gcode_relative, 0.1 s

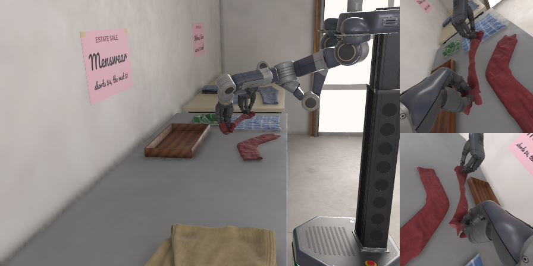R 484 -148 897, 2 2 -100, 68 73 3, 0, tips 15 49 120, 22 59 126, 3 57 125, -13 51 122, -28 54 109. L 567 95 898, 1 -3 -100, -16 99 -3, 1, tips 15 -41 123, 21 -57 125, 4 -58 124, -13 -54 122, -28 -56 109. Base. Camera 422 1674 1357, 17 -94 -30, -99 -16 -5

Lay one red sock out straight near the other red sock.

T1 G91 G1 X-0.9 Y0.3 Z-0.4
T2 G91 G1 X-0.6 Y0.1 Z-0.3 A0.0 B0.0 C0.0 S0.0
